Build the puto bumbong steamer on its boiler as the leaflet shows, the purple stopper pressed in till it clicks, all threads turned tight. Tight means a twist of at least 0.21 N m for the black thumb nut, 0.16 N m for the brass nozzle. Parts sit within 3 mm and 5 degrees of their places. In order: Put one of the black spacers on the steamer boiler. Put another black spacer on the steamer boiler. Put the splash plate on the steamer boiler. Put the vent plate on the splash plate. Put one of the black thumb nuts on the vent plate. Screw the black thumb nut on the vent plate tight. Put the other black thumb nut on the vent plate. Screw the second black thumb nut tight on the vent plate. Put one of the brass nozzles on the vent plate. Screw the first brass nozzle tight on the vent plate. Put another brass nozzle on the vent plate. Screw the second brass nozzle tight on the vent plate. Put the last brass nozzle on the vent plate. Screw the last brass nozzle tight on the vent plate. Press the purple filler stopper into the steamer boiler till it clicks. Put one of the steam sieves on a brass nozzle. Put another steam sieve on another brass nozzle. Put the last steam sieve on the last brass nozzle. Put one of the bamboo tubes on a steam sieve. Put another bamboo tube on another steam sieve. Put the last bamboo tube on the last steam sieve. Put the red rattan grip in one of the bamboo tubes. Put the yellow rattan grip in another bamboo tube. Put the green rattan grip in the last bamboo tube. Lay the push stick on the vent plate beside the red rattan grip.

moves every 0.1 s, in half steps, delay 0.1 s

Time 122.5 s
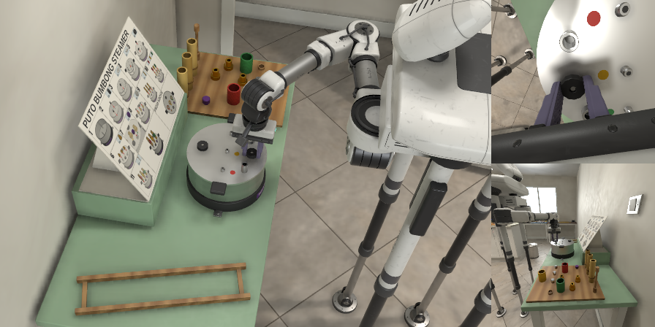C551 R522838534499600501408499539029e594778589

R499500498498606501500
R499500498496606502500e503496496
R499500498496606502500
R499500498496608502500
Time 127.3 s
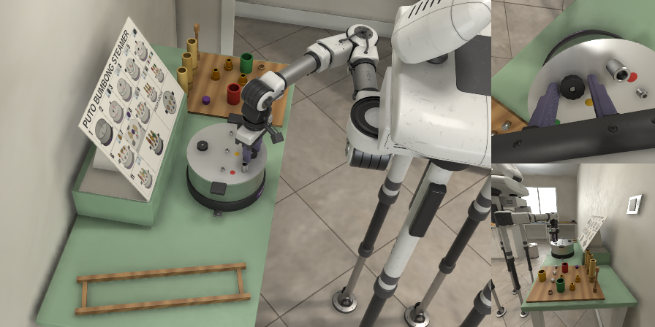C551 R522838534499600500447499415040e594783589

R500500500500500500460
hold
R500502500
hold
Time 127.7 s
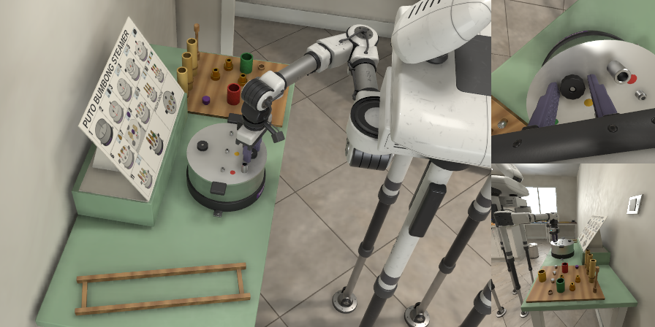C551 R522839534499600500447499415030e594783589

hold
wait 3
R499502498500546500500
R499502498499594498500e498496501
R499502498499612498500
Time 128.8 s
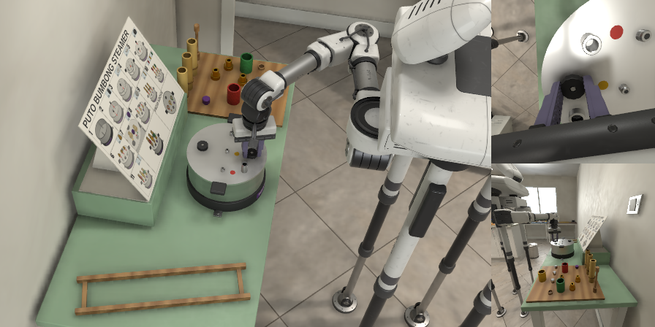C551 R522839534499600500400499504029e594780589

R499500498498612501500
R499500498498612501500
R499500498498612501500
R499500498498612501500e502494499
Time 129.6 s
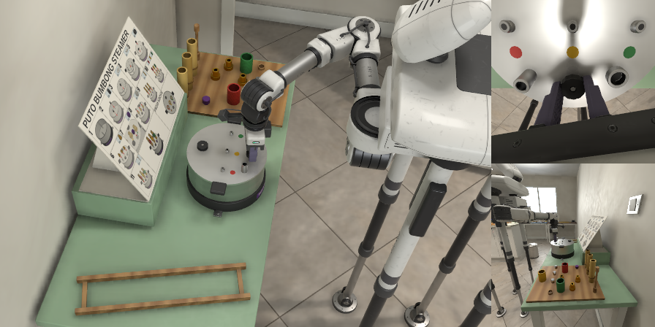C551 R522839534500600500514500599029e594774589

R499500498498608501500e501490497
R500500500498570501500
hold
hold
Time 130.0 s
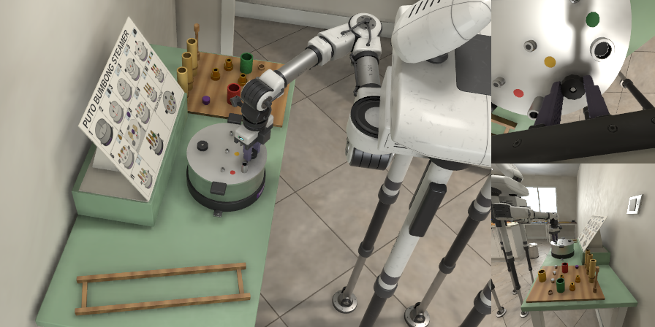C551 R522839534499600500566501575029e595773588

hold
R499500498500506500512
hold
hold
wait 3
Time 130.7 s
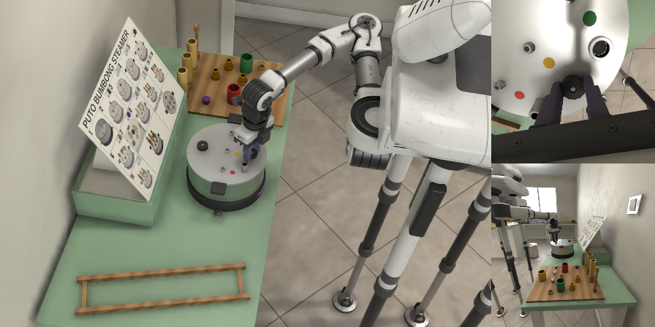C551 R522839534499600500567500574029e595773588

hold
hold
hold
hold
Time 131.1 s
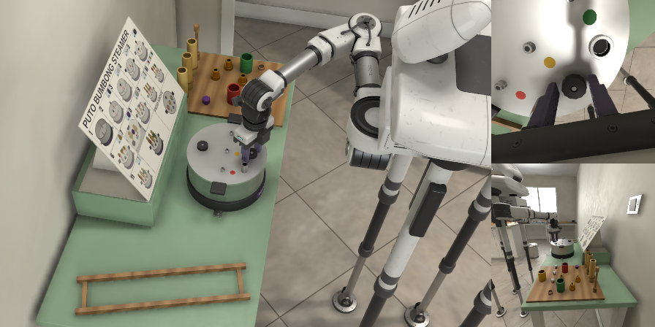C551 R522839534499600500568501573041e594773588

R501476502
R501452502
R500442500
R500446500
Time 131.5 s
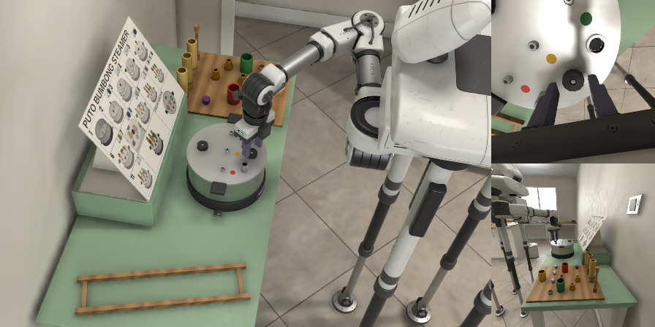C551 R522830534499600500568501573041e596768588

R500468500
R500490500
hold
hold
B500498500
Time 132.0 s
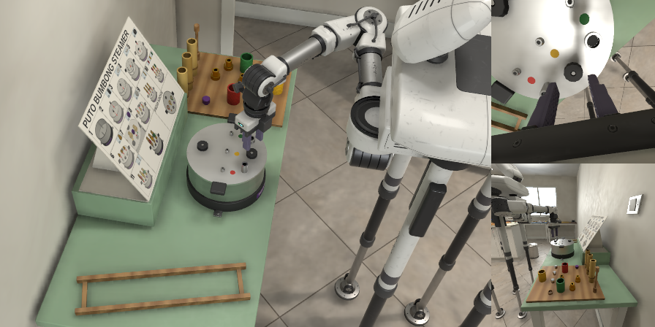C551 R522826534499600500568501573041e596766587

B500495500
B500489500
B500484500
B500478501
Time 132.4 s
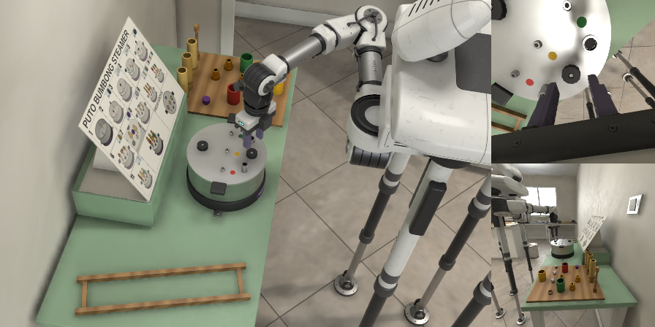C551 R522826537499600500568501573041e597766591

B500474501
B500470501
B500466501
B500462501
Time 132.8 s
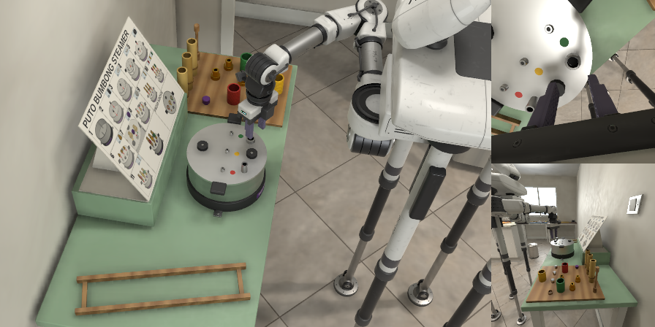C551 R524826548499600500568501573041e598766603

B500460501
B500459501
B500458502
B501457502
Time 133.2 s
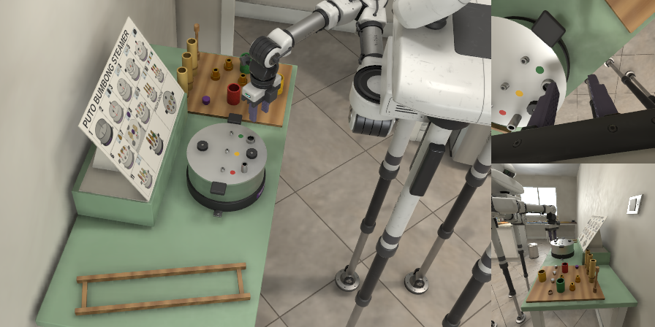C551 R527826565499600500568501573041e601766621

B501458501
B500459501
B500462501
B500464501
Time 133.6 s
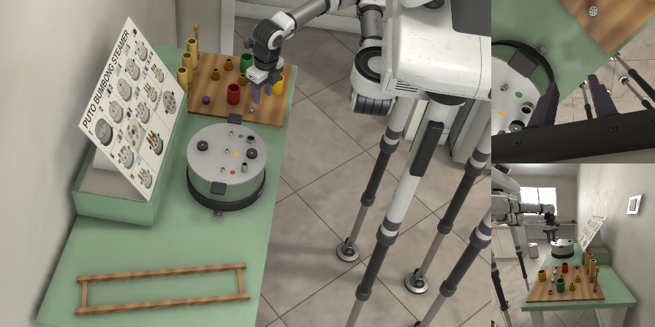C551 R530826582499600500568501574041e603766638

B500467501
B500471501
B500476501
B500481500
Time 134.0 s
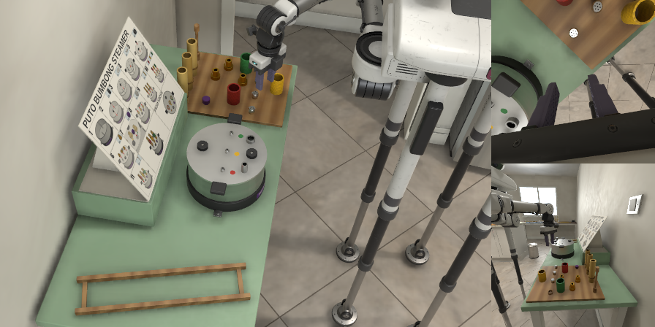C551 R532826595499600500567501574041e605766651

B500486500
B500492500
hold
hold
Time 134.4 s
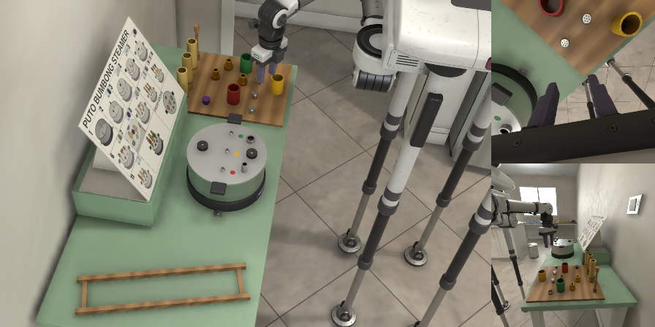C551 R533826601499600500567501574041e606766655

hold
hold
R501500502500498500500
R498504505500492500500
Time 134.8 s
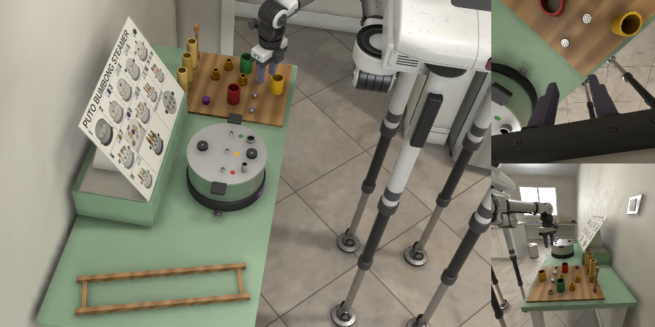C551 R533826600499600500567501574041e606766654

R494508511500484500500
R491512519500474500500
R488516526500466500500
R485522534500456500500
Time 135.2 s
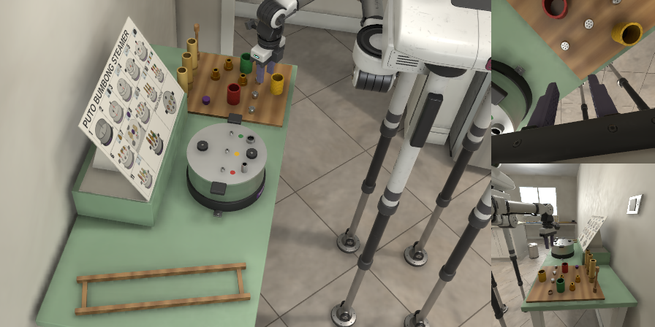C551 R531828603499600500555501583041e606770655

R482526542500448500500
R480530547501438502500
R476532553501430502500
R474536558500424500500
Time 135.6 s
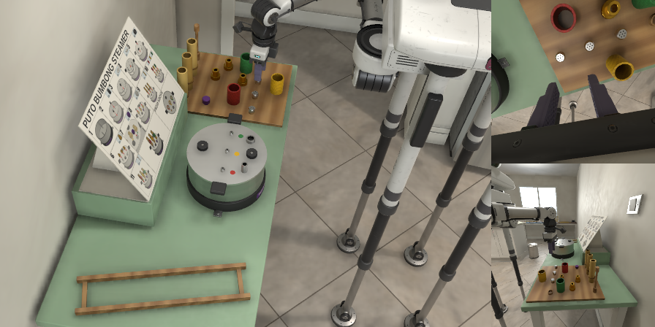C551 R527834613499600499517501599041e608777656

R472536559502420499500
R473536557503422501500
R476532553501428502500
R479530550501436502500
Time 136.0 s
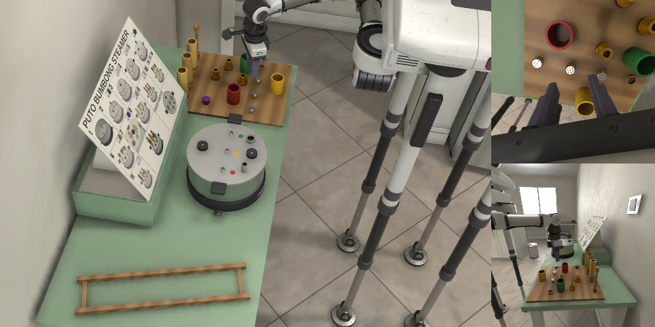C551 R522842625500600500461500592041e607782656

R481526544501442502500
R484524536500450500500
R486522531500458500500e494516501
R489524525501468502500e496518502
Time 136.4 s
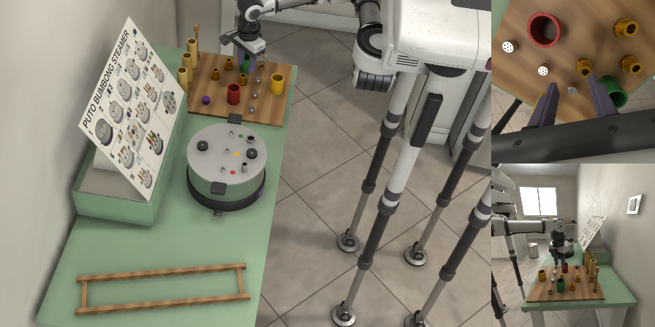C551 R518848634500600499427500569041e606785657

R491526519501474502500
R494526511502484499500
R498522505502492499500
R500514500
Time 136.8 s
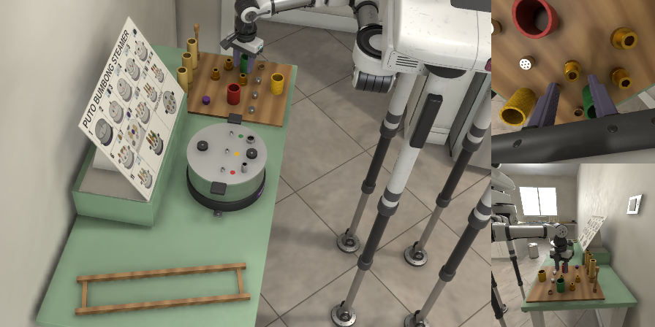C551 R516853638500600500417500556041e605788657

hold
R500500500
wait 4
R499500498
hold
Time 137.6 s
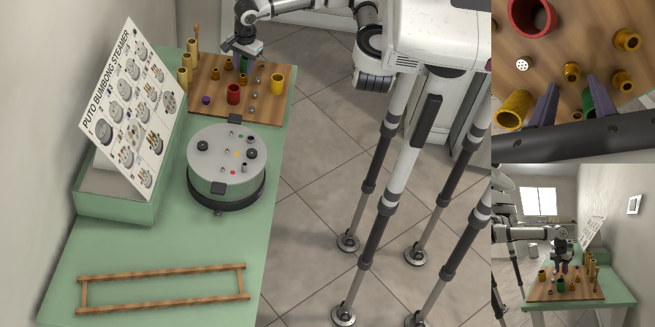C551 R516854638499600500417499555041e605788657

hold
hold
R502514499
R502530499
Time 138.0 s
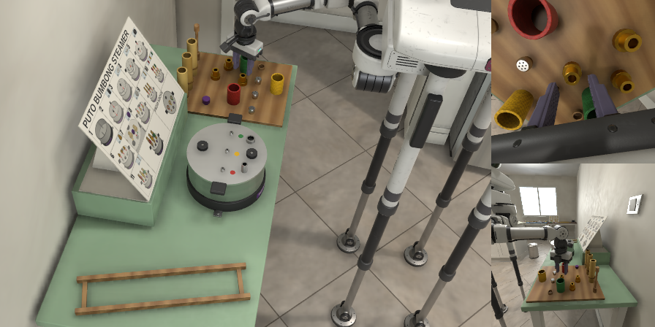C551 R516855638499600500417499555041e605789657

R502538499
R502536499
R502530499
R500520500
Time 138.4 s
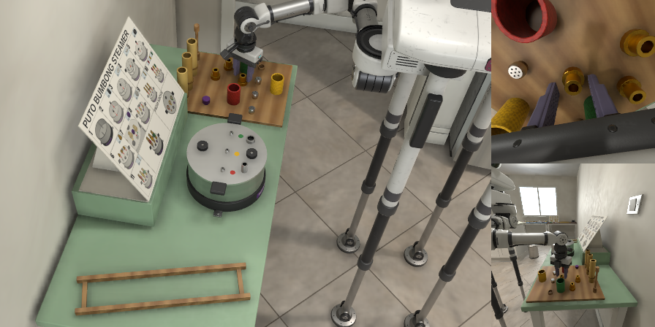C551 R517863638499600500417500555041e605792656

hold
R500502500
R500500500500500500460
hold
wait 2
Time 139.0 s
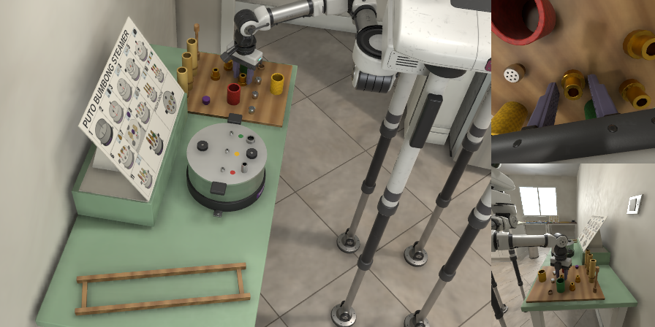C551 R517864638499600500417499555041e605793656

hold
hold
hold
hold
R501476497500498500500
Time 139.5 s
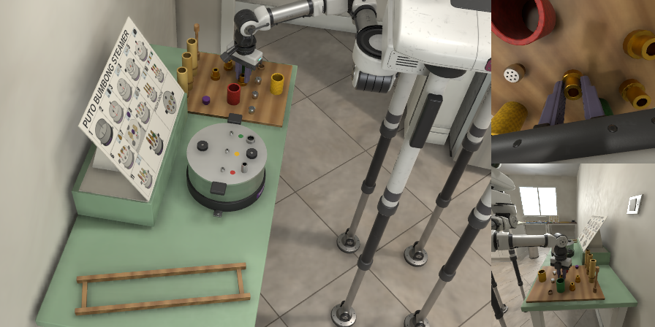C551 R517864638499600500417499555022e605793656

R500452491500494500500
R497438479500482500500
R494436463500470500500
R493438448500458500500
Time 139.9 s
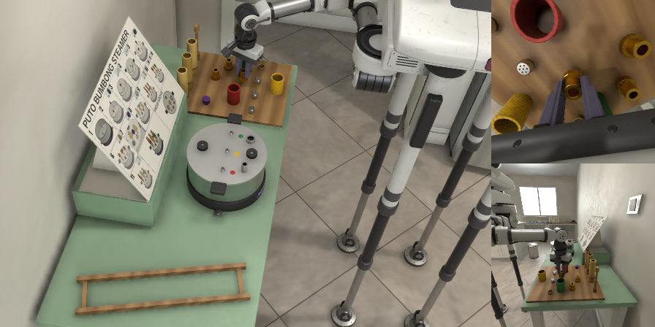C551 R516854634499600500412499547022e604786657

R493442433500448500500
R491450420500436500500
R489456410500428500500
R487460402500424500500e443490496
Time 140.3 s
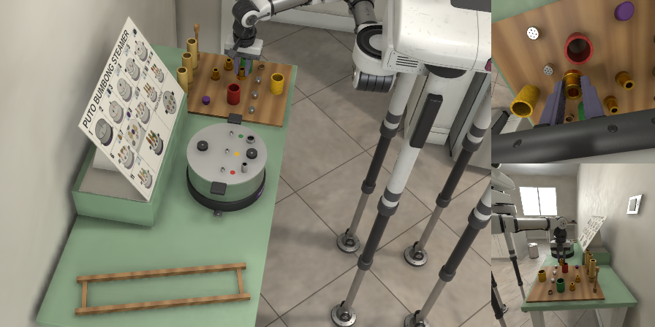C551 R514842619499600500400499507022e596780656

R488464399500422500500
R488466398499420498500
R488466399499420498500
R488466399500420500500
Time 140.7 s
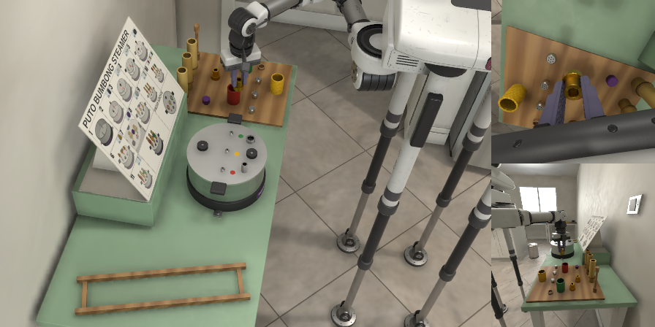C551 R512834597500600500414500450022e580778654

R488470398500420500500
R488476398500420500500
R488482398500420500500
R488484398500420500500
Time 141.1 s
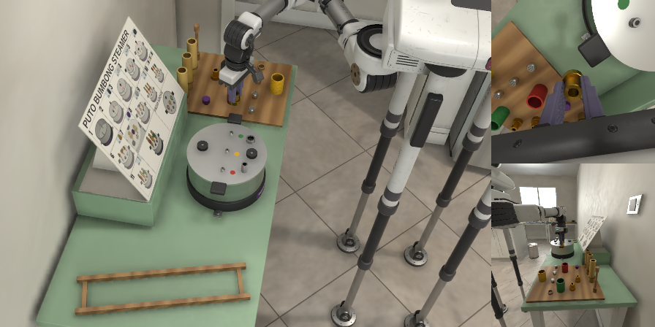C551 R509828575499600500457500410022e561775646

R486486399500420500500
R487486400500420500500
R488486399498420501500
R489488401498422501500
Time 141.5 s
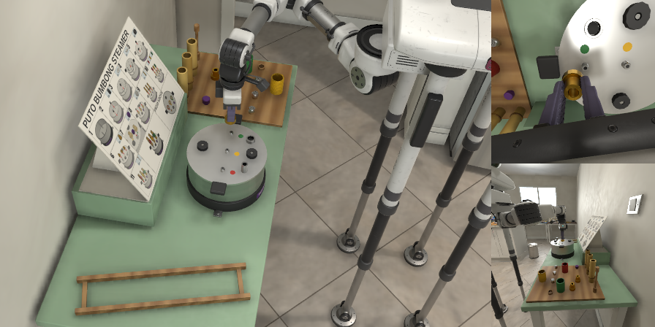C551 R506825553500600500517500401022e542775633

R487488407500426500500
R489488415500434500500
R491490425500440500500
R492492435501448502500
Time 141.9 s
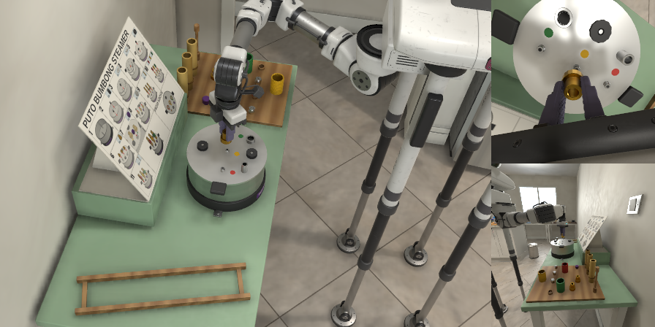C551 R504823533500600500564500423022e529775618

R492494446499456503500
R495500456498466501500
R496508464500474500500
R498516477500482500500
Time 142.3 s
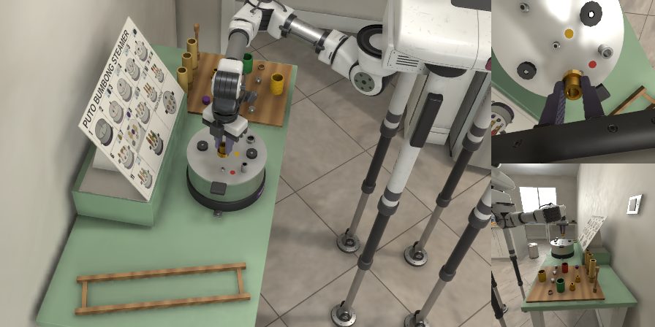C551 R502823522499600500584501446022e523775609

R499520487500490500500
R499514498
R500504500
hold
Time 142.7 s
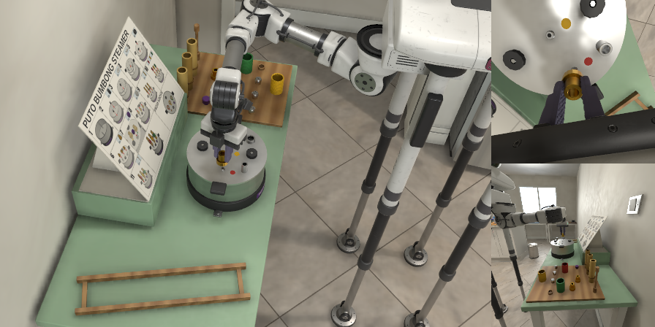C551 R502826520499600500588501452022e522777608

hold
hold
R502516499
R504532498499500498500
R504532498
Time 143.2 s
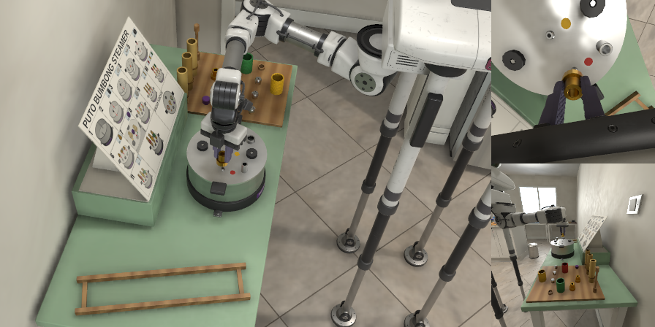C551 R502828520499600500588501452022e522778608

R500524500
R500518500
R500516500
hold
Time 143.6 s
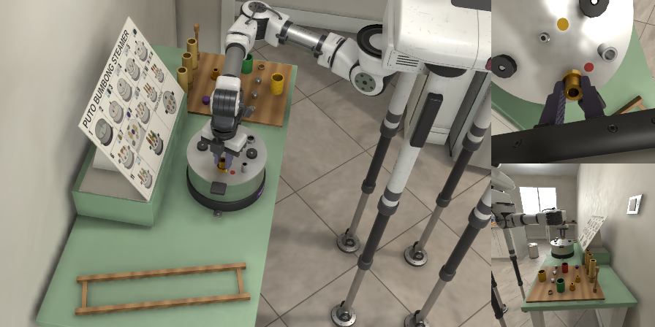C551 R502834519500600500588500452022e522781608

hold
hold
R500502500498544501500e502506504
R500502500500590500500
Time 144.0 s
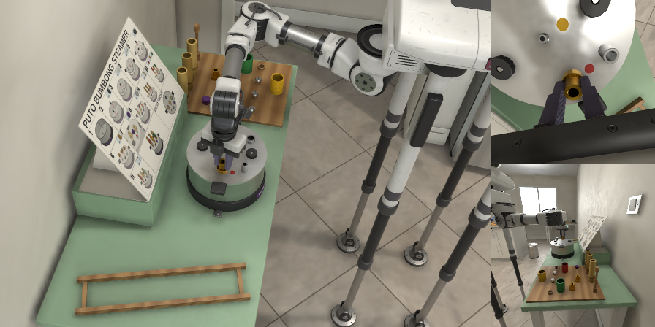C551 R502834519500600500581500442022e522781608

R500502500500608500500
R502502499500610500500
R502502499500610500500
R502502499500608500500
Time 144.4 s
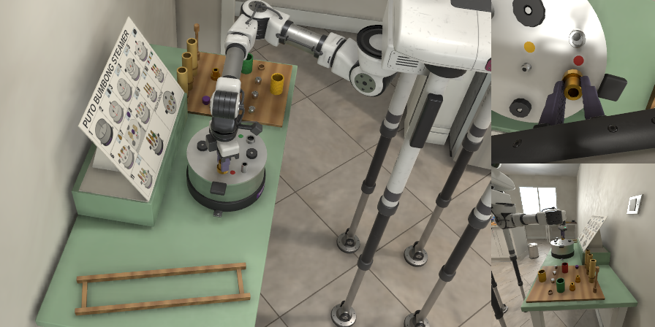C551 R502834519500600500513500401022e522779608

R500502500500608500500
R500502500500610500500e501498502
R500502500500610500500
R499502498500608500500
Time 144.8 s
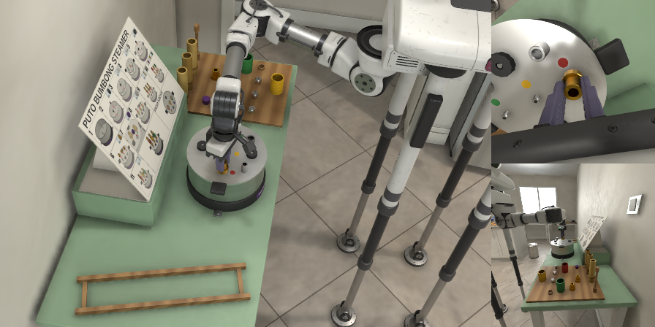C551 R502834519500600500437500422022e522777608

R499502498500608500500
R500502500500610500500
R500502500500610500500
R500500500500610500500
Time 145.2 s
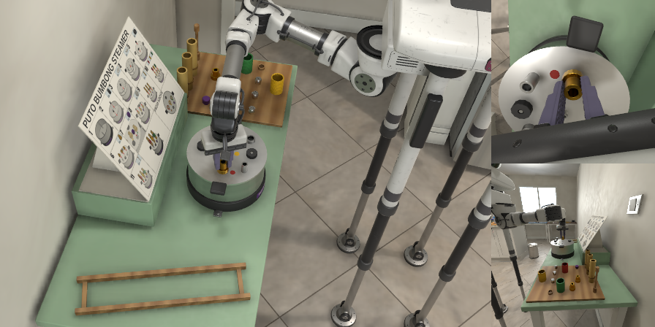C551 R502834519500600500400500492022e523774608

R500500500498610501500
R500500500498608501500
R500500500500608500500
R500500500500610500500
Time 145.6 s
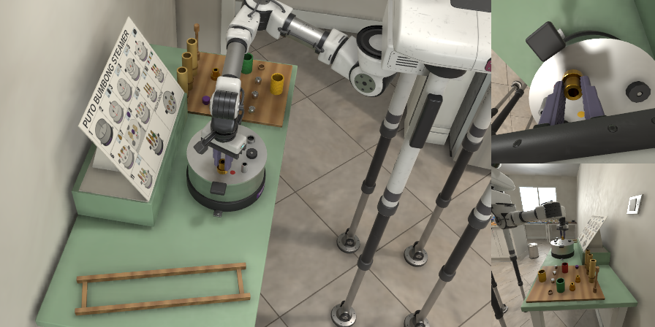C551 R502834519500600500425500567022e523770607

R500500500500610500500e502488499
R500500500500608500500
R500500500498608501500
R500500500500610500500
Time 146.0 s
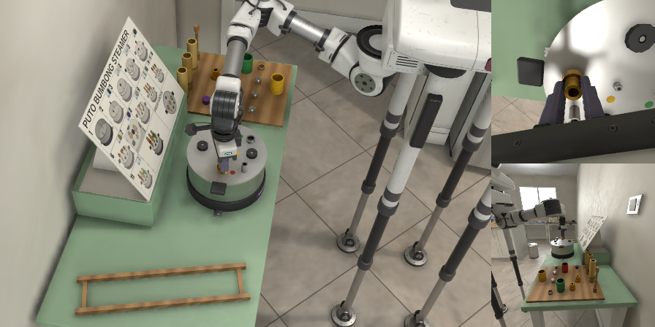C551 R502834519500600500497500600022e524766607

R500500500500610500500
R500500500500610500500
R500500500500610500500
R500500500500608500500
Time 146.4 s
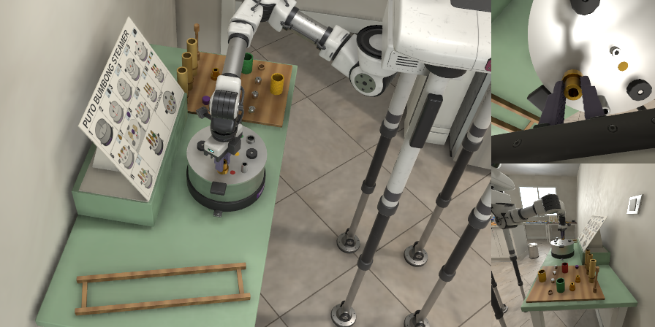C551 R502834519500600500571500570022e525761606

R500500500500608500500e505480497
R500500500500602500520
R500500500500564500500
R500500500500524500500
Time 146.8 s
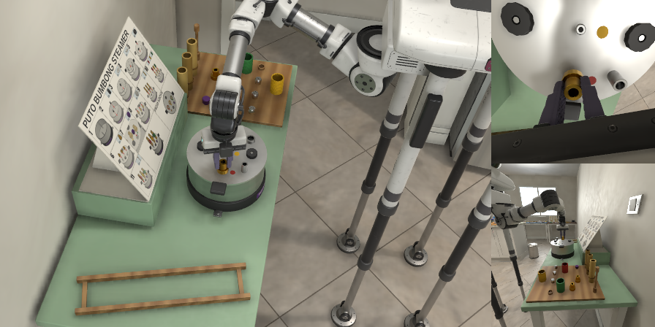C551 R502834519500600500599500511022e526757605

hold
hold
hold
R500500500498492501500
